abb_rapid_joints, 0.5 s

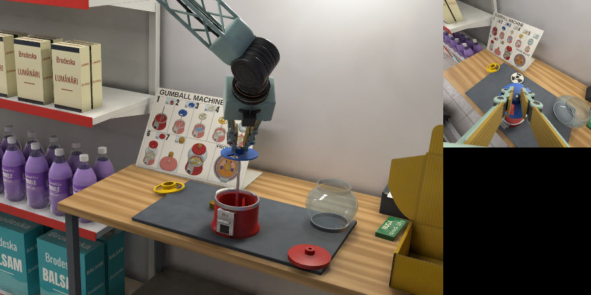R joints -26 64 66 -135 -63 -122, 813 612 272, -33 54 -77, 86 52 0, 20. Torso joints 291. Camera 1446 -760 789, -42 84 -33, 89 46 4
MoveAbsJ [-25.6,64.0,66.3,-135.0,-63.1,-121.5], vmax, fine, tool0;
g_MoveTo 19.8;
Set_torso [291.3];

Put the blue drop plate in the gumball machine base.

MoveAbsJ [-25.6,70.8,64.6,-132.8,-59.4,-125.7], vmax, fine, tool0;
g_MoveTo 0.0;
